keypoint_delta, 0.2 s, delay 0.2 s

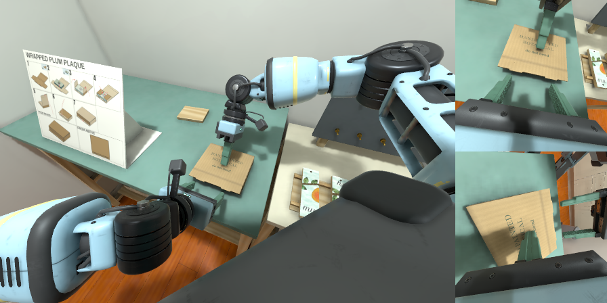R -8 391 304, -22 81 -54, -31 -58 -75, 0. L -58 390 202, 28 69 67, 92 0 -38, 77. Base. Head -26 49. Camera 1280, 0 75 66, 100 0 0

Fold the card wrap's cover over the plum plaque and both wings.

R502505507501501501501501501 L513476529478539458486539455 B500500500
